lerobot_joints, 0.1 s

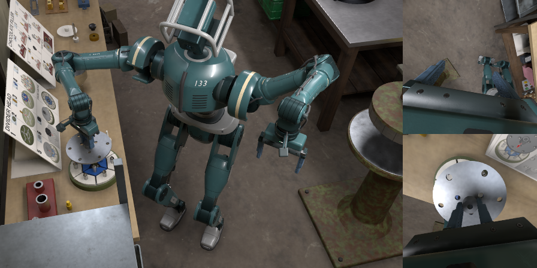R joints 75 65 -69 120 -92 99 67, 387 -276 144, 0 0 -100, -24 -97 0, 31. L joints 2 134 9 89 135 -100 6, 354 434 414, 0 0 -100, 0 -100 0, 110. Torso joints 383. Base. Camera 1233 568 1426, -62 -28 -73, -45 89 4
{"right_j1.pos": 74.5, "right_j2.pos": 65.0, "right_j3.pos": -69.0, "right_j4.pos": 119.8, "right_j5.pos": -92.0, "right_j6.pos": 99.2, "right_j7.pos": 67.2, "right_grip.pos": 28, "left_j1.pos": 2.4, "left_j2.pos": 134.1, "left_j3.pos": 9.4, "left_j4.pos": 88.8, "left_j5.pos": 134.6, "left_j6.pos": -100.0, "left_j7.pos": 5.7, "left_grip.pos": 100, "t1.pos": 382.6, "forward.pos": 0.0, "left.pos": 0.0, "turn_left.pos": 0.0}

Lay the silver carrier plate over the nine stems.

{"right_j1.pos": 75.0, "right_j2.pos": 60.1, "right_j3.pos": -69.5, "right_j4.pos": 117.6, "right_j5.pos": -93.4, "right_j6.pos": 99.8, "right_j7.pos": 69.1, "right_grip.pos": 0, "left_j1.pos": 2.5, "left_j2.pos": 134.0, "left_j3.pos": 9.4, "left_j4.pos": 88.9, "left_j5.pos": 134.6, "left_j6.pos": -100.0, "left_j7.pos": 5.8, "left_grip.pos": 100, "t1.pos": 382.7, "forward.pos": 0.2, "left.pos": 0.1, "turn_left.pos": 0.0}
